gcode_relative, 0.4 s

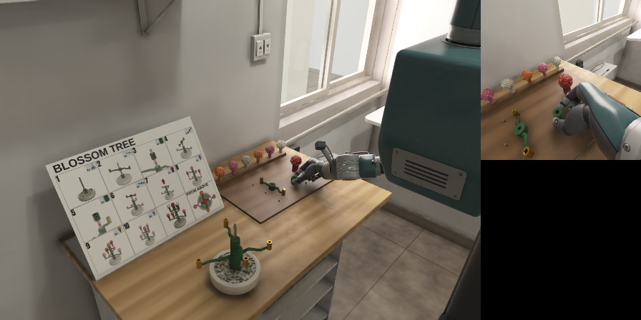R 510 -254 26, 59 41 -69, 57 -82 0, 8, tips 15 29 124, 15 60 125, 7 44 71, -9 41 63, -21 39 57. Camera -97 619 703, 61 -61 -50, -70 -71 1

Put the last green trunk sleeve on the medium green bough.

G91 G1 X-8.7 Y21.1 Z39.5 A0.1 B0.1 C1.4 S0.0
M100 (thumb) 0.9 0.4 -0.1
M100 (middle) 0.1 0.3 -4.9
M100 (ring) -0.9 0.9 -3.7
M100 (little) -0.6 1.3 -3.4
